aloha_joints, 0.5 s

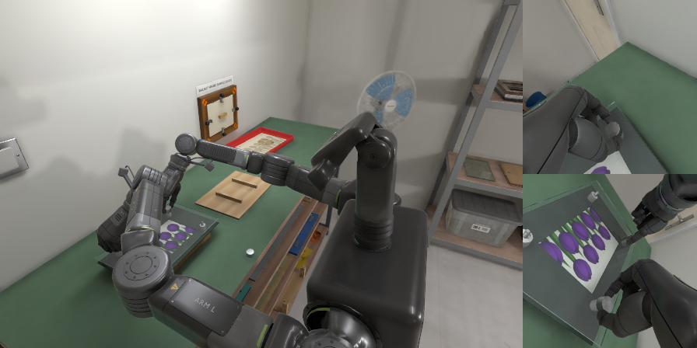R joints 96 15 -67 42 102 -79 -75, 678 -85 77, 24 2 -97, -8 100 0, 8, tips 16 30 124, 16 64 125, 6 44 66, -10 41 58, -21 41 53. L joints 102 6 -85 54 52 -108 125, 674 115 76, 23 -4 -97, -18 -98 0, 8, tips 15 -31 124, 15 -64 125, 6 -44 66, -10 -40 58, -21 -40 53. Torso joints 197. Base. Camera 43 441 652, 41 -76 -50, -88 -48 1
[1.778, 0.097, -1.490, 0.945, 0.899, -1.886, 2.176, 0.08, 0.015, -0.031, 0.124, 0.015, -0.064, 0.125, 0.006, -0.044, 0.066, -0.010, -0.040, 0.058, -0.021, -0.040, 0.053, 1.684, 0.269, -1.165, 0.727, 1.786, -1.383, -1.305, 0.09, 0.016, 0.030, 0.124, 0.016, 0.064, 0.125, 0.006, 0.044, 0.066, -0.010, 0.041, 0.058, -0.021, 0.041, 0.053, 0.197, 0.000, 0.000, 0.000]

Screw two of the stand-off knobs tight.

[1.793, 0.255, -1.512, 1.185, 0.924, -1.705, 1.898, 0.00, 0.016, -0.047, 0.120, 0.017, -0.051, 0.121, 0.006, -0.045, 0.062, -0.010, -0.042, 0.056, -0.021, -0.041, 0.051, 1.697, 0.394, -1.290, 1.045, 1.628, -1.152, -0.708, 0.00, 0.016, 0.044, 0.120, 0.017, 0.048, 0.120, 0.006, 0.045, 0.063, -0.011, 0.042, 0.056, -0.021, 0.042, 0.051, 0.197, 0.000, 0.000, 0.000]
